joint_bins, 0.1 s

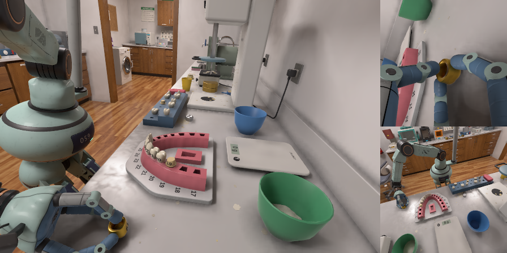R joints 66 55 87 92 77 35, 419 -457 26, 92 25 -31, -30 -9 -95, 21, tips 0 -14 143, 21 7 145, -19 6 146. Torso joints 244. Base. Camera 557 -659 326, -8 90 -43, 99 12 7

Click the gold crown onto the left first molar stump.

128 126 129 127 128 130 48 128 128 128 127 128 129 128 128 128 128 128 128 128
